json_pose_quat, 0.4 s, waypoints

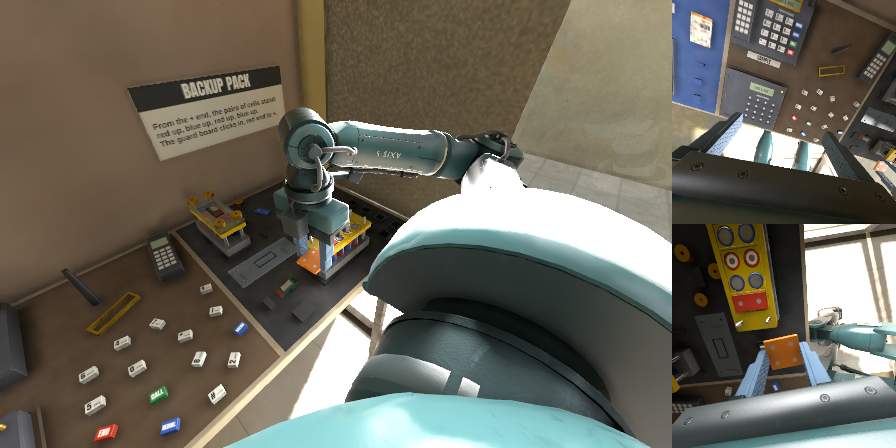R 303 -296 107, 1 0 -100, -100 0 -1, 43. L 467 105 283, 0 0 -100, 0 -100 0, 110. Base. Head -53 39. Camera 81 -68 438, 47 -62 -63, -80 -61 0
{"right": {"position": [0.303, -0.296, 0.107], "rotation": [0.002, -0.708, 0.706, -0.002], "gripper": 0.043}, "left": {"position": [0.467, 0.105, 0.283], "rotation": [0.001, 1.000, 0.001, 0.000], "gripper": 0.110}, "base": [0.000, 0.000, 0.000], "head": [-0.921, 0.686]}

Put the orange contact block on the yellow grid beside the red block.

{"right": {"position": [0.324, -0.388, 0.117], "rotation": [0.004, -0.676, 0.737, 0.000], "gripper": 0.033}}
